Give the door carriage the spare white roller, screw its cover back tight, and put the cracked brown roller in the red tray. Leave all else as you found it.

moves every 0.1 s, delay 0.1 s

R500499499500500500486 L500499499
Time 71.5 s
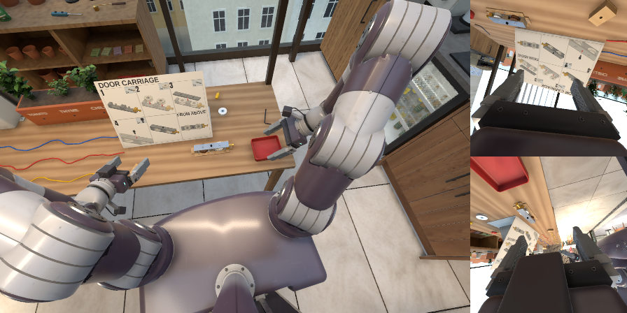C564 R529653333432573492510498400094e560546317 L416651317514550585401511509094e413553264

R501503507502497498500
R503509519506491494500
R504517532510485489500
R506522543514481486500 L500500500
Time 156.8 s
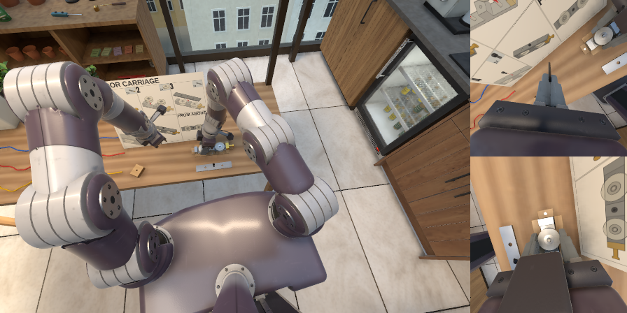C564 R463703355467594493484502599042e498584336 L425671349492594533574528439004e437556297

R501500499
hold
hold
R501500499500500500510
R501500499500500500506
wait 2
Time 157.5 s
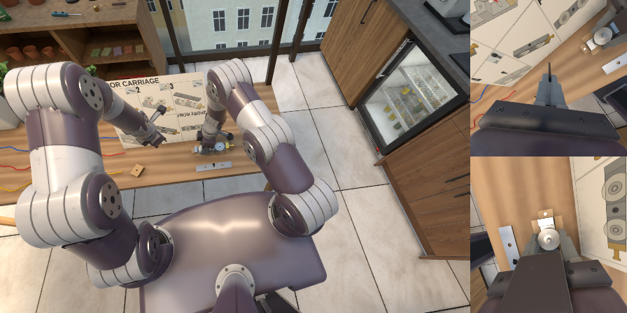C564 R463703355466594493484501599042e498585337 L425671349492594533574528439004e437556297

hold
hold
R501493499
R501481499
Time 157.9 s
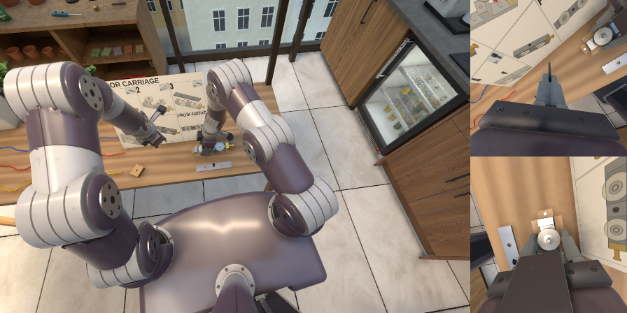C564 R463703355467594493484502599048e498585336 L425671349492594533574528439004e437556297

R501475497500501501500
R502477494499503504500
R504484490499504506500
R505493488500505507500
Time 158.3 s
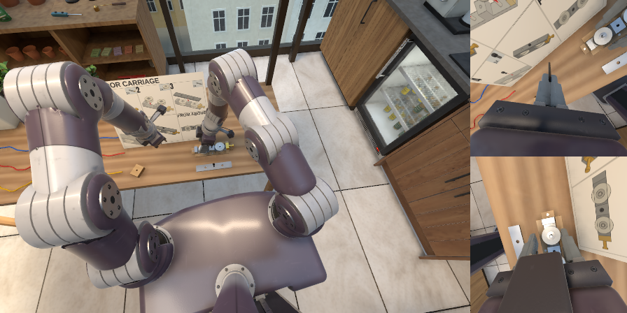C564 R464694353462592494488501599048e501576335 L425671349492594533574528439004e437556297

R505499487503505507500
R506501488505505505500
R510501487507503498500
R513502486508500489500
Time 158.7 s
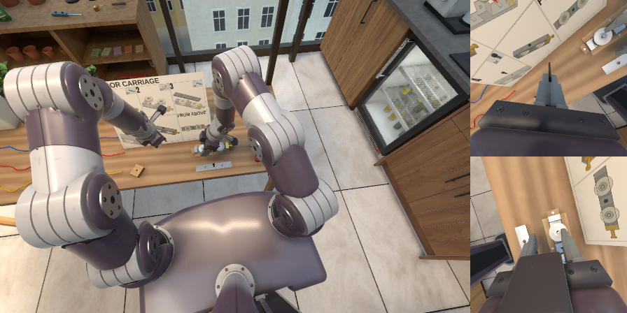C564 R466694349456590501494496600048e502575334 L425671349492594533574528439004e437556297

R515503483507496480500
R516504480505493473500
R515503483504494475500
R511502487501496483500
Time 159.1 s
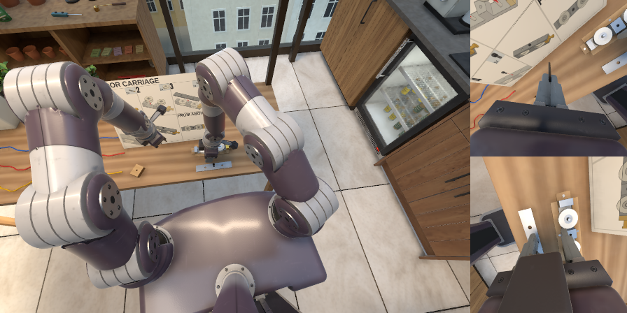C564 R472695343483598508485489598048e495571326 L425671349492594533574528439004e437556297

R509501488498498490500
R509502488497500493500
R509502488495501494500
R508502487493502496500
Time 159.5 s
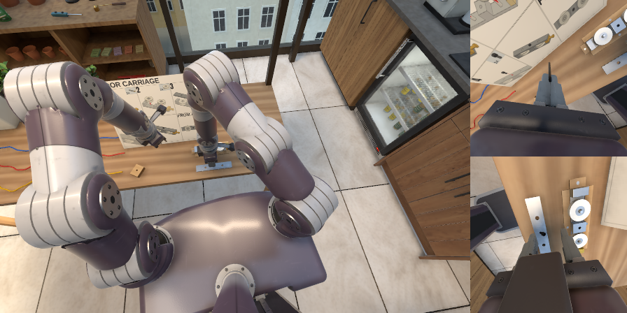C564 R476696338497600507482492598048e490571322 L425671349492594533574528439004e437556297

R505504489492502498500
R503505492
hold
R501500499499500500500
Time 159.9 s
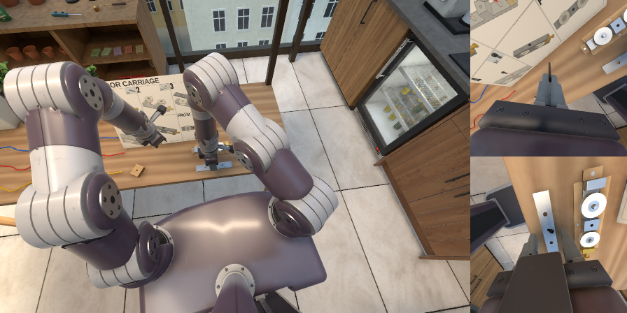C564 R478698335500600500484500599048e489572323 L425671349492594533574528439004e437556297

hold
hold
hold
R501507499500500500494
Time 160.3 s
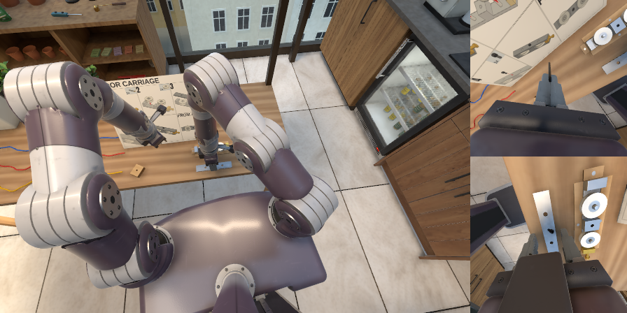C564 R478698335500600499484501599048e490572324 L425671349492594533574528439004e437556297

R501513499
R501514499
R501511500
R501510500
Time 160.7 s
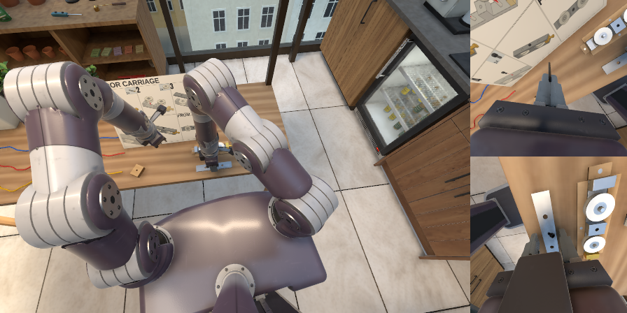C564 R478703335501600499484501599042e488576325 L425671349492594533574528439004e437556297

R501509499
R501506499
hold
hold
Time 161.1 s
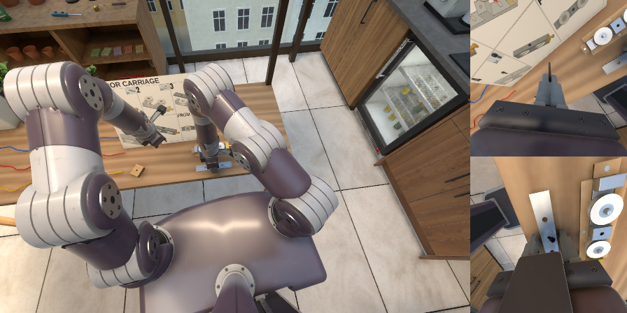C564 R478706335500600499484501599042e487580326 L425671349492594533574528439004e437556297

hold
R500499499500500500460
R500499499500500500460
R501499499501500500460
hold
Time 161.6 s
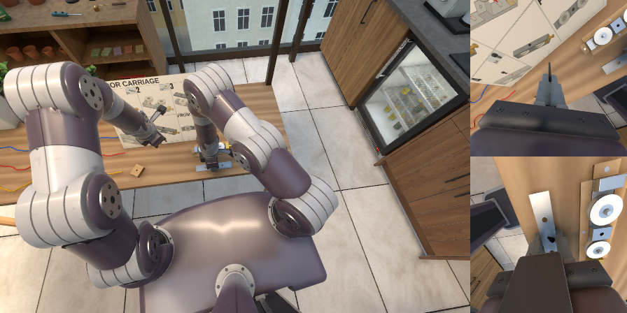C564 R478706335500600499484501599030e487580326 L425671349492594533574528439004e437556297

R501496499
R501490500
R500482500
R500475501
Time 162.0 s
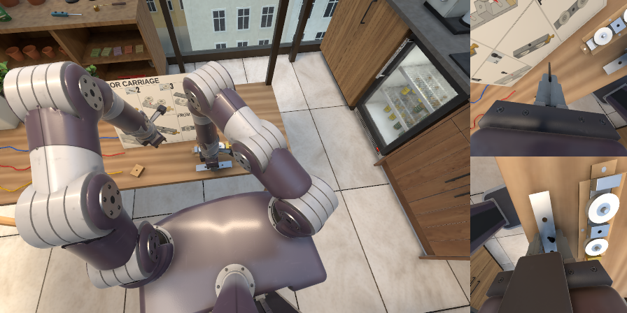C564 R478704335500600500484500599030e488578325 L425671349492594533574528439004e438556297

R499475508
R497482522
R495491528
R496497527500501500500
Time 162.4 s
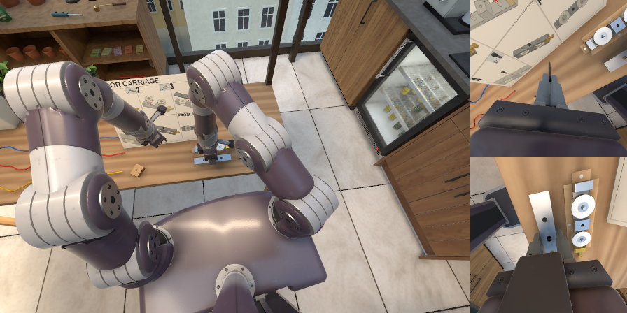C564 R477695341500600500484501599030e491571325 L425671349492594533574528439004e437556298

R498499517
R499498507
hold
hold
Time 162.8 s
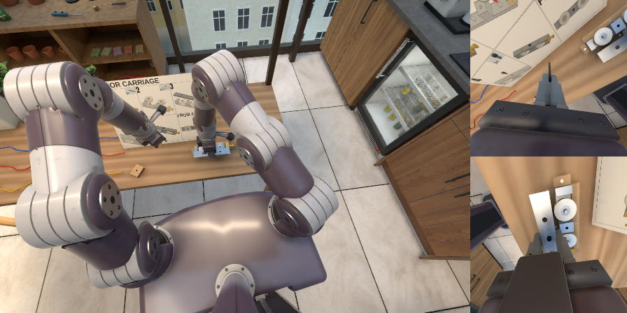C564 R476695347501600499485501599030e493573327 L425671349492594533574528439004e437555297

R501499499
hold
R500499504
R499499515
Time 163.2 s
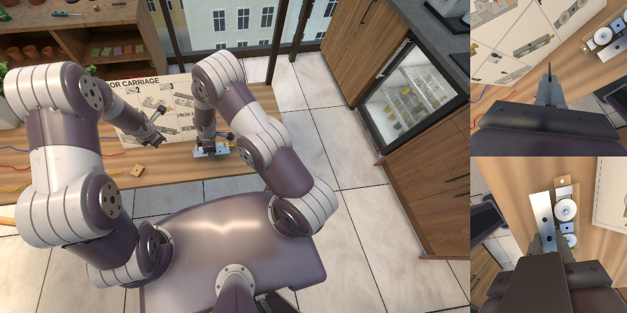C564 R476695347501600500484501599030e493573327 L425671349492594533574528439004e437556297

R498500523
R498502523500500500500
R499504517500500500500
R500507508
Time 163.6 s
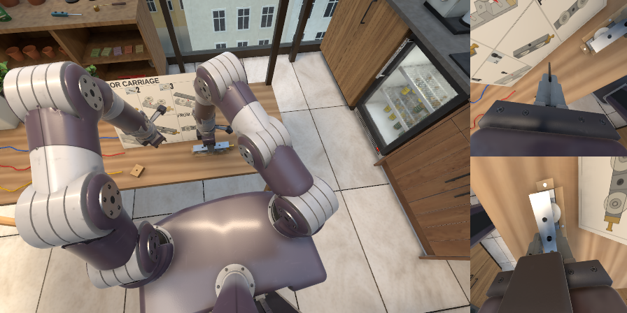C564 R474696356501600499484501599030e494576330 L425671349492594533574528439004e437556297

R500507502
R501504499
hold
hold
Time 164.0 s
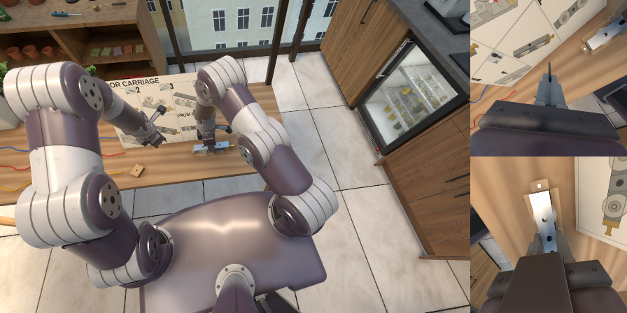C564 R474699357501600499484501599030e494580332 L425671349492594533574528439004e438555297

hold
R501500499
R501501499
R501502498
R501502499
R500503499
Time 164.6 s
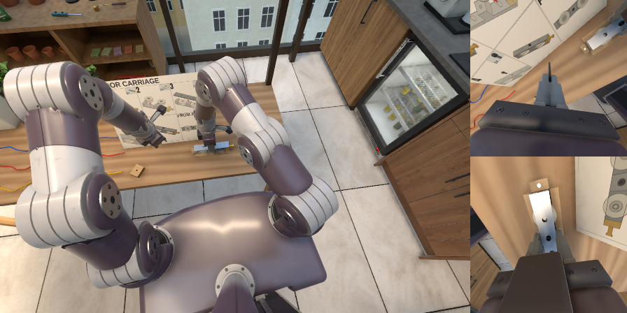C564 R474700357501600499484501599030e494580332 L425671349492594533574528439004e437555297

R501503499
hold
hold
R501500499500500500510
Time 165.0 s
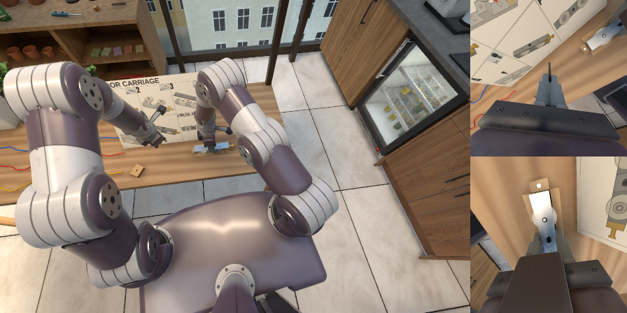C564 R474701357501600499484501599030e494581332 L425671349492594533574528439004e437555297

R501500499500500500506
hold
R500496500
R500492500500499500500
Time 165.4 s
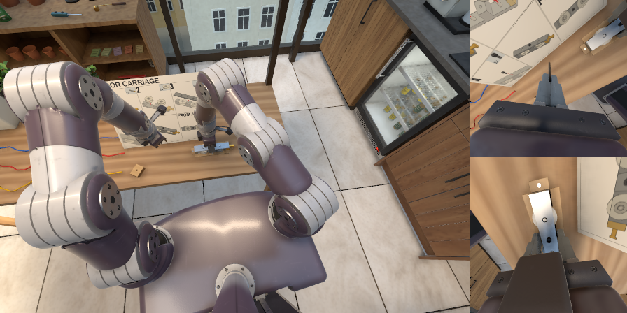C564 R474701357501600499484501599036e494582332 L425671349492594533574528439004e437556297

R500493500501482500500
R500497500501458500500
R500499500500443500500
R501498500500439500500
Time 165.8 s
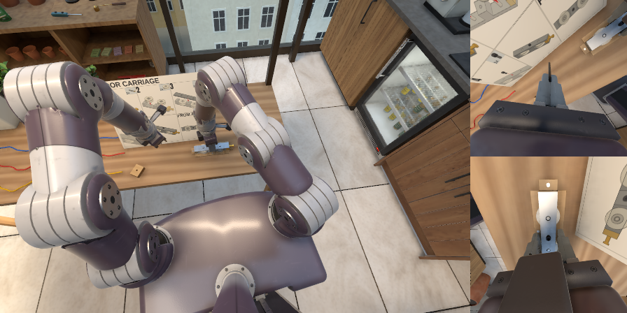C564 R474699357501600500448501586036e494580332 L425671349492594533574528439004e437556297

R501499499500438500500
R501499499500438500500
R501499499501438500500
R501499500501438500500
